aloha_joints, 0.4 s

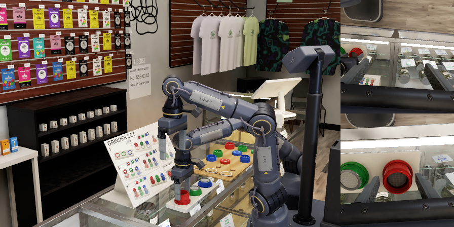R joints -55 66 -1 50 -10 81 54, 406 251 56, 0 0 -100, -5 100 0, 71. L joints -23 0 -46 59 -20 111 -32, 309 472 323, 0 0 -100, 0 100 0, 110. Torso joints 535. Base. Camera -368 1510 748, 54 -81 -23, -83 -55 0
[-0.406, -0.001, -0.805, 1.035, -0.348, 1.944, -0.553, 1.00, -0.957, 1.156, -0.023, 0.867, -0.183, 1.406, 0.948, 0.64, 0.535, 0.000, 0.000, 0.000]

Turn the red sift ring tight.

[-0.406, -0.001, -0.804, 1.035, -0.349, 1.944, -0.553, 1.00, -0.887, 1.162, 0.150, 0.865, -0.336, 1.426, 0.068, 0.64, 0.535, 0.000, 0.000, 0.000]
